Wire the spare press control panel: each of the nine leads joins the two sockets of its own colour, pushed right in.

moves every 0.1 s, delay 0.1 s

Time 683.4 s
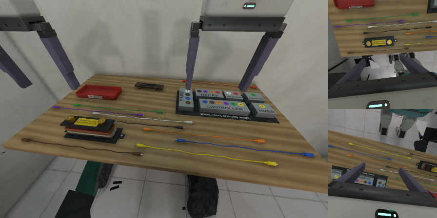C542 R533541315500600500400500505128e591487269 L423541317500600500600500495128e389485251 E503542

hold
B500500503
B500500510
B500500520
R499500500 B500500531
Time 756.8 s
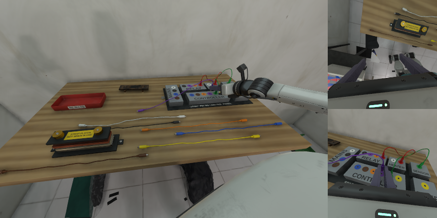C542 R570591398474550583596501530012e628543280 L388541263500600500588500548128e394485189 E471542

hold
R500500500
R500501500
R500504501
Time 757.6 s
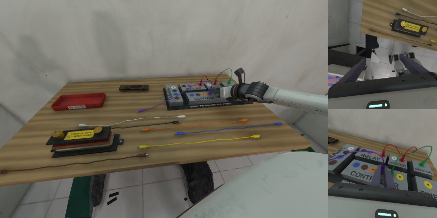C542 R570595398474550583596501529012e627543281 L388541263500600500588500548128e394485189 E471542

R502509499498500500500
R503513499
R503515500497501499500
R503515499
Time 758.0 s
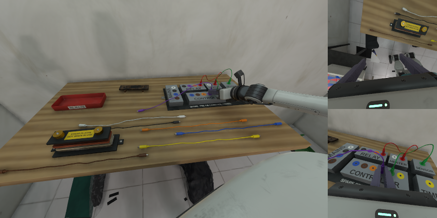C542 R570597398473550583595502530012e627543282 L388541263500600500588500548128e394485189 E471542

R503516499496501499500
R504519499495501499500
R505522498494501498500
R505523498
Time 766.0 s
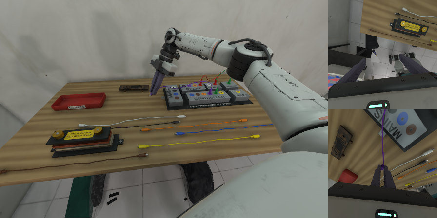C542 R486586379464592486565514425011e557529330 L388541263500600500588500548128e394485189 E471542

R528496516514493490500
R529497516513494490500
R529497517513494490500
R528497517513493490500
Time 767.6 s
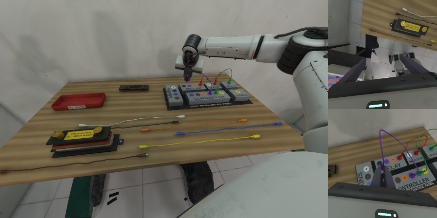C542 R535582411513578561596506472011e584521323 L388541263500600500588500548128e394485189 E471542

R518518529509496493500
R512520521505497496500
R505519510502499499500
R502511503
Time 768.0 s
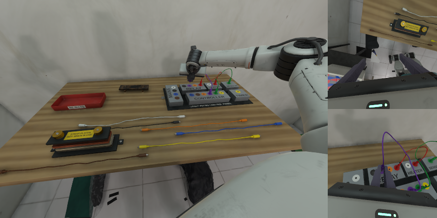C542 R542590421515570569597501478011e585525323 L388541263500600500588500548128e394485189 E471542

R500504501
hold
hold
hold
R500502500
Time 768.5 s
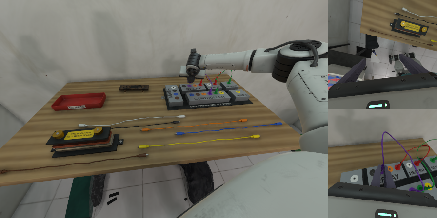C542 R542592422515570570597501477011e584527324 L388541263500600500588500548128e394485189 E471542

R500506500
R500508501
R500508500
R501508499e499499500
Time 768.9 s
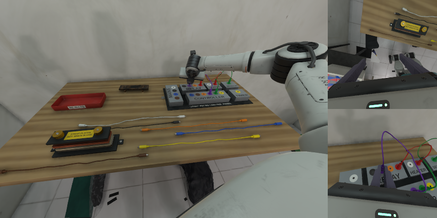C542 R542595422515570570597501477011e584528324 L388541263500600500588500548128e394485189 E471542

R502508499499500500500
R502509499498500500500
R502512499497500500500
R503514499
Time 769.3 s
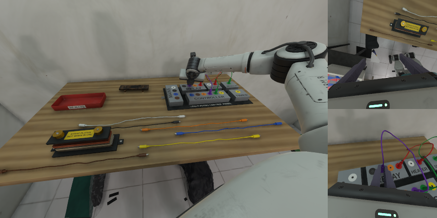C542 R543596422515570570597501478011e584528324 L388541263500600500588500548128e394485189 E471542

R503516499
R504516498497500499500
R505519498496501499500
R505520498495501500500
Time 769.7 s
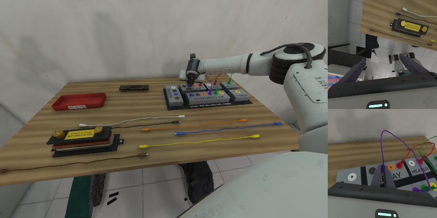C542 R543598423515570570598501478011e584528325 L388541263500600500588500548128e394485190 E471542

hold
hold
R502510500498500500500
R500502501500500500510
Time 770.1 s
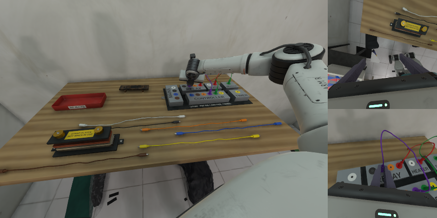C542 R543598423515570570598501478011e583529325 L388541263500600500588500548128e394485190 E471542

R500501501
R500500501
hold
hold
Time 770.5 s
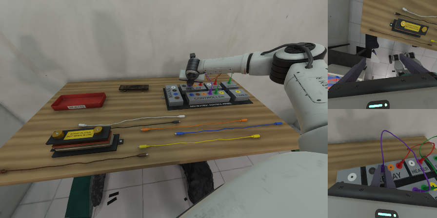C542 R543597422515570570598501478017e584528324 L388541263500600500588500548128e394485189 E471542

hold
R499499498
R498491491
R496483483
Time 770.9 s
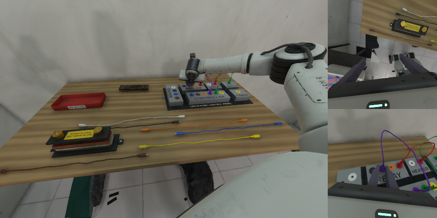C542 R542597421515570570598501478021e584528324 L388541263500600500588500548128e394485189 E471542

R495479477498497498500
R494479474495494495505
R494484477491492493500
R495490481489490491500e500487497
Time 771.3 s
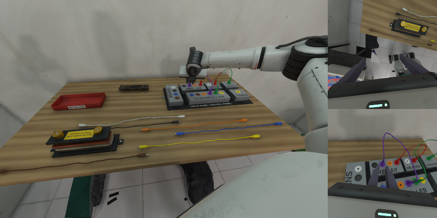C542 R540588411514573567599496484021e589524321 L388541263500600500588500548128e394485189 E471542

R495493484489488490500
R496494485489488490500
R495494485488489490500
R495495484488488490500
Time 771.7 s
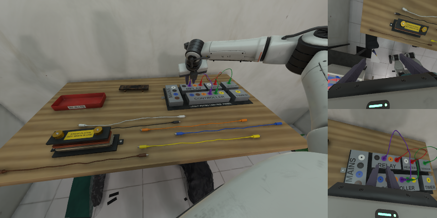C542 R538585404515581557598480504026e588520321 L388541263500600500588500548128e394485189 E471542

R495496484489488491500
R495496484489489491500
R495497483489489490500
R495498484489488490500
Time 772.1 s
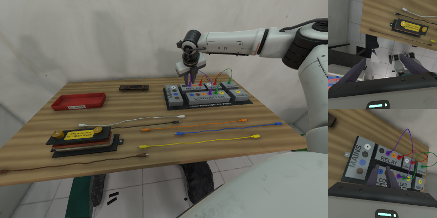C542 R536583396518587545591468525026e584517321 L388541263500600500588500548128e394485189 E471542

R495499484489488490500
R495499483489488490500
R495500484489489491500
R495500484489489491500
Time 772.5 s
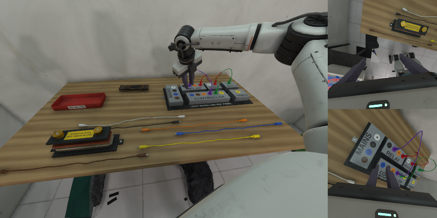C542 R534582389524591534579461547026e579515323 L388541263500600500588500548128e394485189 E471542

R495501483489488490500
R495501483489488490500
R495501484488489490500e480495503
R495501484488489490500
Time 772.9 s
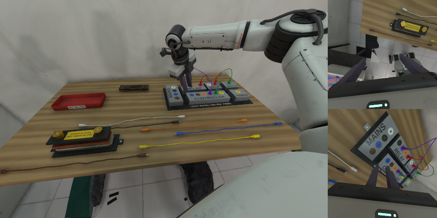C542 R531582382533591524562460567026e573514324 L388541263500600500588500548128e394485189 E471542

R495501484489488490500
R495503483489488490500
R495503484489489491500
R495504484489489491500
